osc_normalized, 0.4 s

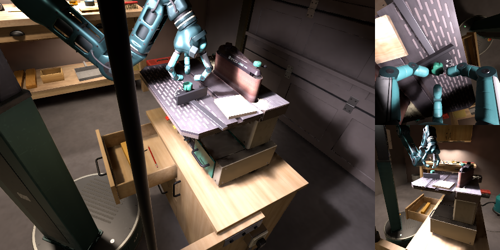R 200 -450 1027, 0 1 -100, 12 99 1, 40, tips 0 -28 136, 24 14 136, -24 14 137. Camera -385 -632 1344, 74 22 -64, 32 -95 4

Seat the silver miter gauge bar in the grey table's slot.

[0.005, 0.003, -0.073, -0.006, 0.002, 0.008, 0.53, 0.000, 0.016, -0.003, -0.017, -0.009, -0.003, 0.017, -0.009, -0.003]
